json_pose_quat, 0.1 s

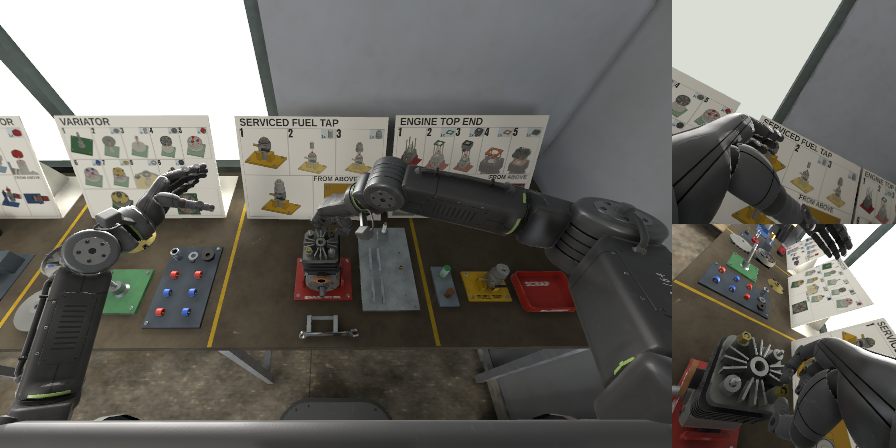R 479 8 184, 0 0 -100, 42 91 0, 6, tips 12 27 90, 18 54 91, 6 37 59, -8 34 53, -17 34 48. L 504 255 299, 38 -90 -22, -92 -35 -17, 81, tips 13 10 103, 18 -89 104, 3 -89 105, -11 -90 102, -24 -88 86. Base. Head 0 53. Camera 128 1 676, 60 0 -80, 0 -100 0
{"right": {"position": [0.479, 0.008, 0.184], "rotation": [0.001, 0.215, 0.977, -0.002], "gripper": 0.006, "thumb": [0.012, 0.027, 0.090], "index": [0.018, 0.054, 0.091], "middle": [0.006, 0.037, 0.059], "ring": [-0.008, 0.034, 0.053], "little": [-0.017, 0.034, 0.048]}, "left": {"position": [0.504, 0.255, 0.299], "rotation": [0.299, 0.611, -0.487, 0.547], "gripper": 0.081, "thumb": [0.013, 0.010, 0.103], "index": [0.018, -0.089, 0.104], "middle": [0.003, -0.089, 0.105], "ring": [-0.011, -0.090, 0.102], "little": [-0.024, -0.088, 0.086]}, "base": [0.000, 0.000, 0.000], "head": [-0.001, 0.921]}

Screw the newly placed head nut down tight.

{"right": {"gripper": 0.000, "thumb": [0.004, 0.032, 0.090], "index": [0.024, 0.049, 0.091], "middle": [0.006, 0.037, 0.058]}, "left": {"rotation": [0.299, 0.611, -0.488, 0.548]}}
